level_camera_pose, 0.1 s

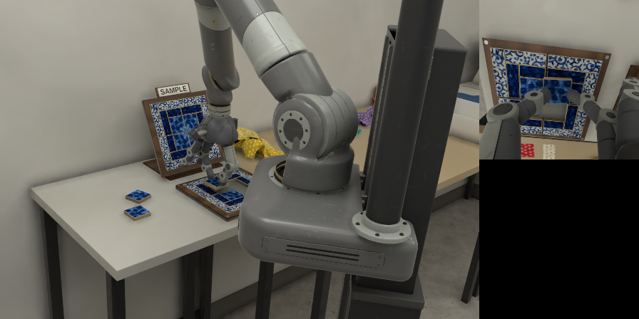R -27 621 1370, 0 100 0, -70 0 72, 26, tips 0 -26 176, 30 109 170, 0 23 179, -30 107 170. Base. Camera 1482, 2 39 92, 100 -6 0
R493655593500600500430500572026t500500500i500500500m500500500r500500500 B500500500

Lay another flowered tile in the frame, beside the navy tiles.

R496655595500600500435500576011t500504499i500506495m500493498
